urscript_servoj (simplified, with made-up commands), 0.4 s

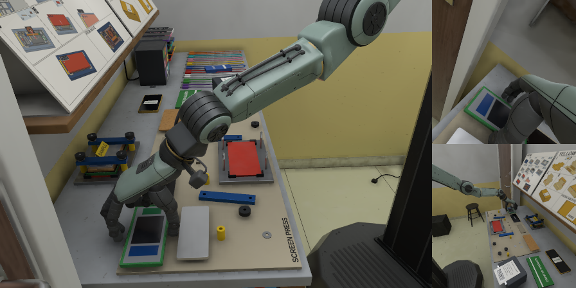R joints -10 44 31 -26 -43 42, 828 83 29, 2 -1 -100, 95 -32 2, 85, tips 20 4 149, 31 108 150, 8 109 150, -13 49 80. Torso joints 731. Base. Camera 853 602 504, -28 -82 -50, -94 34 -3
servoj([-0.1685, 0.7702, 0.5372, -0.4467, -0.7513, 0.7364])
rq_move(66)
set_thumb([0.020, 0.004, 0.149])
set_index([0.031, 0.108, 0.150])
set_middle([0.008, 0.109, 0.150])
set_ring([-0.013, 0.049, 0.080])
set_torso([0.731])
set_base([0.000, 0.000, 0.0000])

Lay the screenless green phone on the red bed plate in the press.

servoj([-0.1684, 0.7713, 0.5357, -0.4467, -0.7505, 0.7369])
rq_move(88)
set_thumb([0.020, 0.006, 0.149])
set_index([0.031, 0.102, 0.150])
set_middle([0.008, 0.100, 0.150])
set_ring([-0.013, 0.049, 0.079])
set_base([0.000, 0.000, 0.0006])
